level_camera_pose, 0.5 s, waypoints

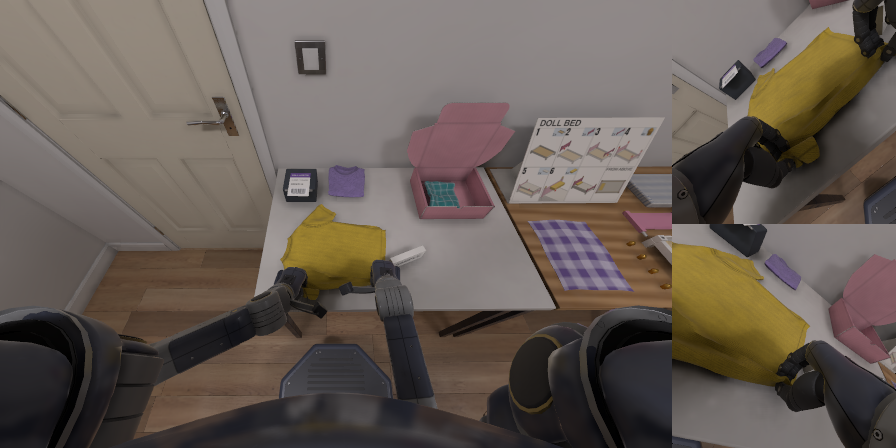R 120 692 249, 0 100 2, 15 -2 99, 0, tips 16 44 122, 23 57 124, 7 55 124, -10 43 56, -22 42 51. L -107 691 223, 0 100 0, -15 0 -99, 0, tips 17 -43 122, 23 -58 125, 4 -56 124, -13 -53 122, -28 -55 109. Base. Head 0 56. Camera 1487, 0 83 56, 100 0 0
R530673312500600502515498599000t500500500i500500500m500500500r500500500l500500500 L473673306500600500485500401000t500500500i500500500m500500500r500500500l500500500 B500500500 E500500

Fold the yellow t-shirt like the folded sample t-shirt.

R529674311500600500514500599000t501519492i498490497m499490496r499500500l501499500 L473673305500600500485500401000t500481492i498515495m500506498r500501500l501501500
